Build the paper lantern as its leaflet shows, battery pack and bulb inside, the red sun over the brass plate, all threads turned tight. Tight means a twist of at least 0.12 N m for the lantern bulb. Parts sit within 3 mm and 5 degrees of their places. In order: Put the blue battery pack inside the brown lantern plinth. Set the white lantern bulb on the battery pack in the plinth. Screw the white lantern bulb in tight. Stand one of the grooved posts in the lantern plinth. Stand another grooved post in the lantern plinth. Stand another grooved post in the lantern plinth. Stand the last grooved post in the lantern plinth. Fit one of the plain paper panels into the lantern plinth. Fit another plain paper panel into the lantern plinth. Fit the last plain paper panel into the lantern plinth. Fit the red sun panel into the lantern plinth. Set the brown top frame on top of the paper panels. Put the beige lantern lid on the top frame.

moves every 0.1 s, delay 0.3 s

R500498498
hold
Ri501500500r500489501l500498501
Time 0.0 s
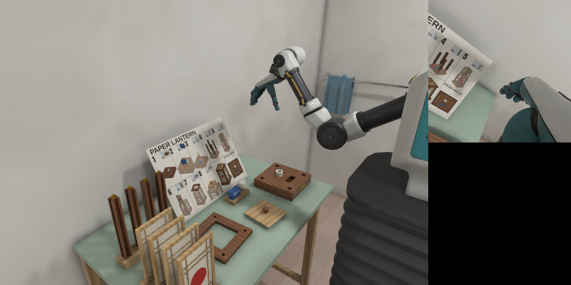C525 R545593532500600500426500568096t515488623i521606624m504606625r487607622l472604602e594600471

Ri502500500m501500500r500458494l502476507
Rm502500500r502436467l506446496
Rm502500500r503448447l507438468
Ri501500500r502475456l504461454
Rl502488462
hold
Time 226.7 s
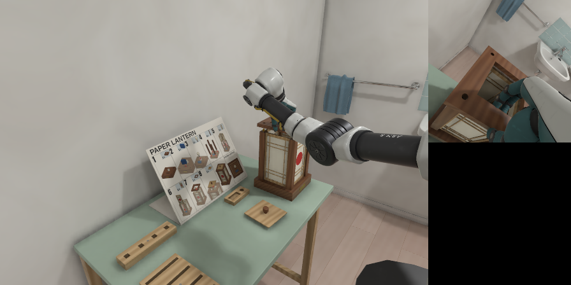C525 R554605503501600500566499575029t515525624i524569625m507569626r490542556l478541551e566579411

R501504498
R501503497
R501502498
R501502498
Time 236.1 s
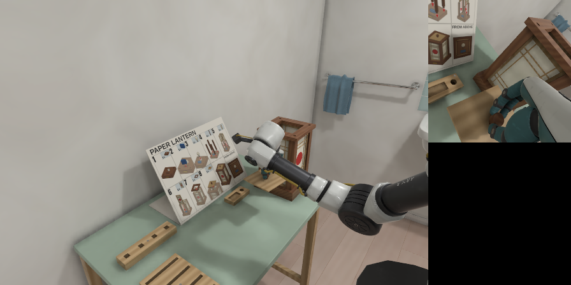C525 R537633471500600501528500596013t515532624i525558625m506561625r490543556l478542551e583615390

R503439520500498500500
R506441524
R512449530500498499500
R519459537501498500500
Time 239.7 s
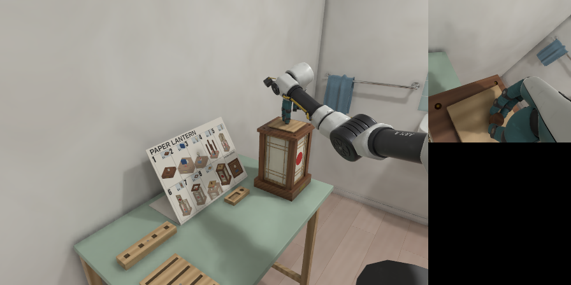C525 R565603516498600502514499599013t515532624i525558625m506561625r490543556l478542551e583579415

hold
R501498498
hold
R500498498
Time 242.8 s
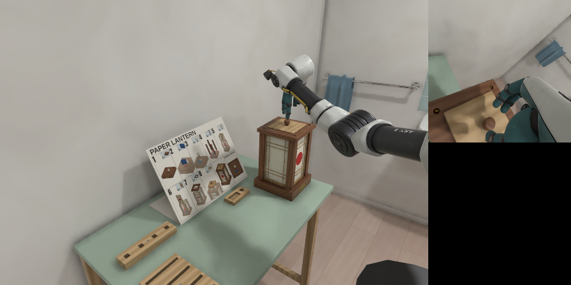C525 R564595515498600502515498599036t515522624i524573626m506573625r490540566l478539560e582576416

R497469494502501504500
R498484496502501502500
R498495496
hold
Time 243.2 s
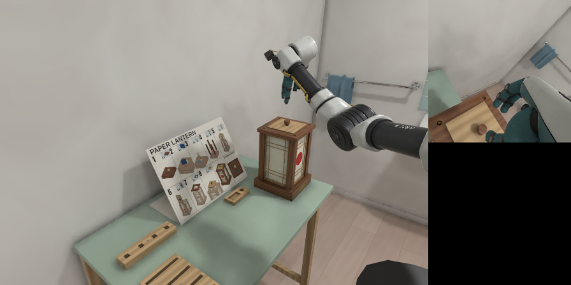C525 R562579513491599507519494598036t515522624i524573626m506573625r490540566l478539560e581572417

hold
hold
hold
R501498498
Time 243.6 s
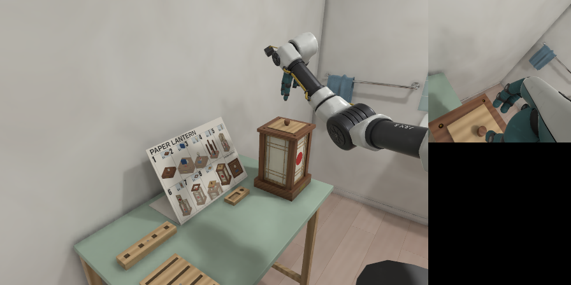C525 R561577513490599509520493598036t515522624i524573626m506573625r490540566l478539560e581572417

hold
hold
hold
hold
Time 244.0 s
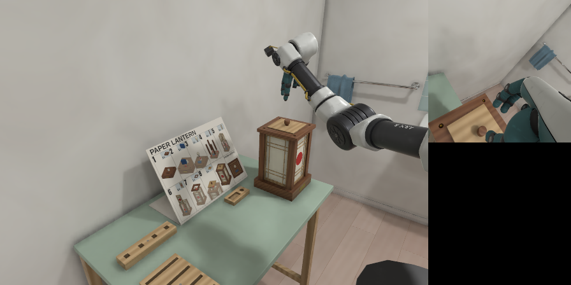C525 R561577513490599509519493598036t515522624i524573626m506573625r490540566l478539560e581572417

hold
hold
hold
hold
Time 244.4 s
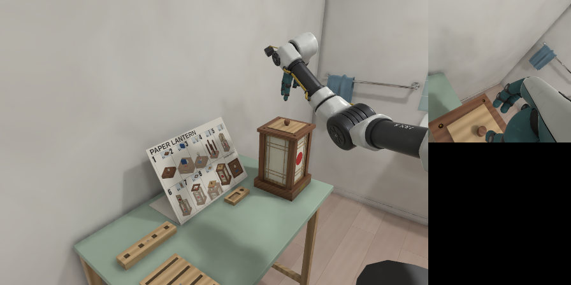C525 R561577513490599509519493598036t515522624i524573626m506573625r490540566l478539560e581572417

done
